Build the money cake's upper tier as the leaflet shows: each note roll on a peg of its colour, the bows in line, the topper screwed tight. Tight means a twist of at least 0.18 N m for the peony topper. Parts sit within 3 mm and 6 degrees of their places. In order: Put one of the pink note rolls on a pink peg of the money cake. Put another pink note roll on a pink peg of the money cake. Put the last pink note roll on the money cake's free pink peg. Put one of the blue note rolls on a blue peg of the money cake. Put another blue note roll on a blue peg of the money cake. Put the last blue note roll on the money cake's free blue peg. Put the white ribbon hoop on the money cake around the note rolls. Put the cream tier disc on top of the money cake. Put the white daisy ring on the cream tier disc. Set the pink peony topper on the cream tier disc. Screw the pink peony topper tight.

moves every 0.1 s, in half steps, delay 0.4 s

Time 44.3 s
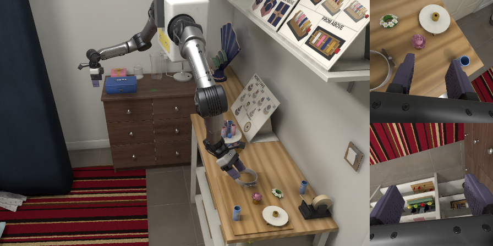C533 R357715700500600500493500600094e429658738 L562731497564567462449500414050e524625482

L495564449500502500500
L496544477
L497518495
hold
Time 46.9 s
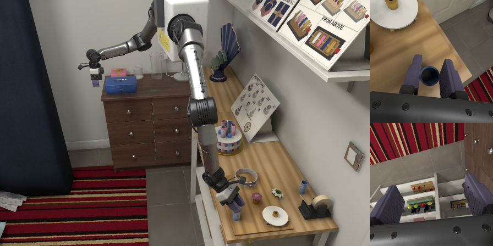C533 R357715700500600500493500600094e429658738 L560751475564567462448500414030e518640487

L506460615500476500500
L507466617500474500500
L508470619502474499500
L506472620502476499500
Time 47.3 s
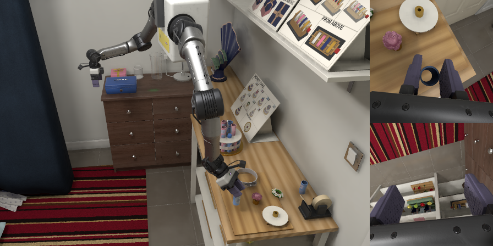C533 R357715700500600500493500600094e429658738 L562739491567567469458500409030e521629483

L506474620500476500500
L508474619500474500500
L507474617500474500500e498530513
L505472618502476499500e496536516
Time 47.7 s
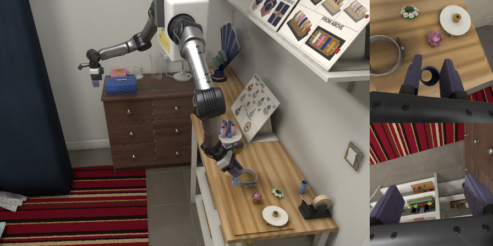C533 R357715700500600500493500600094e429658738 L563732515572567481475500403030e523630484

L505472618502476499500
L505472618502474499500
L505474618500474500500
L505474618500476500500
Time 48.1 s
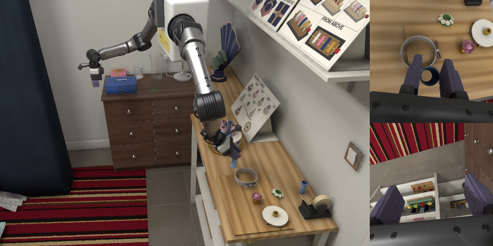C533 R357715700500600500493500600094e429658738 L564727540574567494492500400030e523636486

L505474618500476500500
L505474618500474500500e509554543
L504474616500474500500
L503476619502476499500
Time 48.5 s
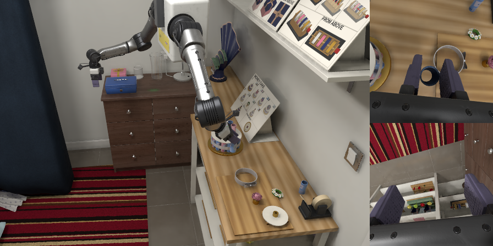C533 R357715700500600500493500600094e429658738 L565721564574567507510500400030e525645492

L504482616502476499500
L503496607500478500500
L503508587500482500500e514542555
L502510550500488500500e505526532
